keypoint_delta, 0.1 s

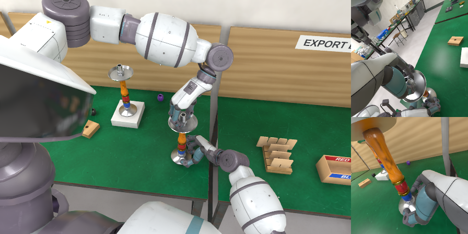R 39 844 579, -77 64 2, 3 0 100, 37, tips 23 18 143, 22 98 144, 9 54 93. L 36 619 579, 1 100 1, 77 -1 64, 19, tips 23 -38 153, 34 -78 155, 9 -78 154. Base. Camera 865, 1 73 69, 100 -1 0

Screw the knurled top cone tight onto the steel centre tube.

R499509499500499503500500494t496502500i498499500m500500500 L500501500492500486508499514t502468488i497516494m499513494 B500500500
